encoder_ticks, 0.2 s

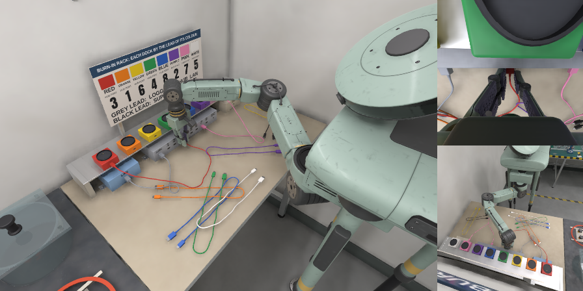R joints 42 107 -86 90 104 -97 46, 762 23 893, -1 -8 -100, 4 -100 8, 15. Torso joints 581. Base. Camera 123 525 1582, 49 -56 -67, -76 -66 -1
2531,3262,1067,3078,3230,941,2576,15,581,0,0,2048

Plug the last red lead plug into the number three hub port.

2537,3262,1069,3087,3225,946,2581,9,581,0,0,2048
